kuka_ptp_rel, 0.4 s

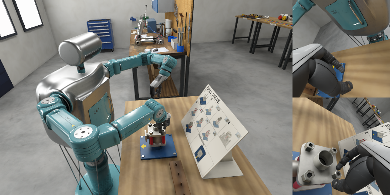R joints 100 32 -90 93 101 -55 -16, 518 -43 145, 0 0 -100, 29 96 0, 12, tips 11 27 124, 20 64 124, 7 45 63. L joints 100 54 -82 101 128 -87 -71, 414 206 188, 0 0 -100, 50 87 0, 15, tips 15 -26 124, 15 -68 126, 6 -44 74. Torso joints 289. Base. Camera 675 -712 740, -29 81 -51, 95 31 -5

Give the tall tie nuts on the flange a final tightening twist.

R: PTP_REL {A1 1.11, A2 -0.08, A3 0.88, A4 -0.19, A5 0.87, A6 -1.41, A7 0.22}
R: GRIP(15.4)
R: SET_thumb({thumb_x 2.7, thumb_y -1.0, thumb_z 1.0})
R: SET_index({index_x -4.3, index_y 3.2, index_z 1.2})
R: SET_middle({middle_x 0.0, middle_y -1.1, middle_z 9.4})
L: GRIP(15.2)
